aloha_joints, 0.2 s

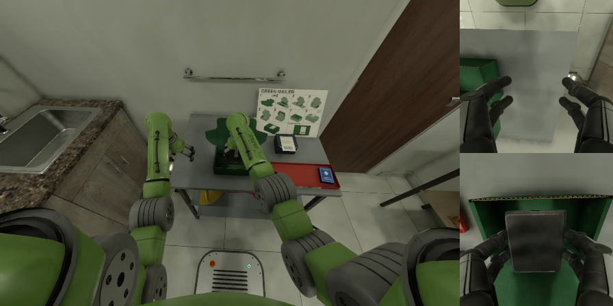R joints -21 20 55 24 34 -113 -32, 613 -8 910, 12 -1 -99, 1 100 -1, 83, tips 18 -51 147, 18 48 147, -18 48 147, -18 -51 147. L joints 11 -9 76 45 54 -133 -50, 551 263 955, 14 -7 -99, 1 100 -7, 80, tips 19 48 147, 18 -48 147, -18 -48 146, -18 48 147. Torso joints 733. Base. Camera 109 5 1573, 61 3 -79, 5 -100 0
[0.189, -0.151, 1.329, 0.784, 0.949, -2.313, -0.881, 0.63, 0.019, 0.048, 0.147, 0.018, -0.048, 0.147, -0.018, -0.048, 0.146, -0.018, 0.048, 0.147, -0.365, 0.350, 0.955, 0.415, 0.595, -1.970, -0.559, 0.66, 0.018, -0.051, 0.147, 0.018, 0.048, 0.147, -0.018, 0.048, 0.147, -0.018, -0.051, 0.147, 0.733, 0.000, 0.000, 0.000]

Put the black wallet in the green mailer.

[0.189, -0.149, 1.329, 0.782, 0.950, -2.313, -0.880, 0.63, 0.018, 0.048, 0.147, 0.018, -0.047, 0.147, -0.018, -0.049, 0.147, -0.018, 0.048, 0.147, -0.397, 0.503, 0.759, 0.351, 0.543, -1.845, -0.584, 0.54, 0.018, -0.037, 0.147, 0.018, 0.025, 0.145, -0.018, 0.026, 0.145, -0.018, -0.024, 0.145, 0.733, 0.000, 0.000, 0.000]
